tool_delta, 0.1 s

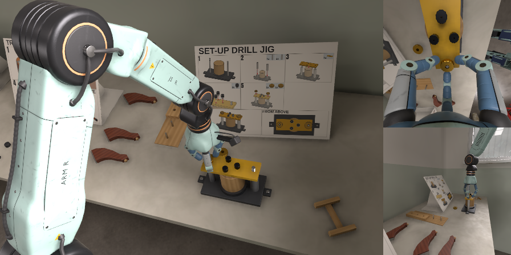R -88 777 546, 1 100 1, -81 1 -59, 36, tips 0 -26 146, 23 13 147, -23 13 147. Base. Camera 904, -13 75 65, 99 17 0

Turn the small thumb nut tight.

R500500500500500502491t500505500i496498500m504497500 B500500500
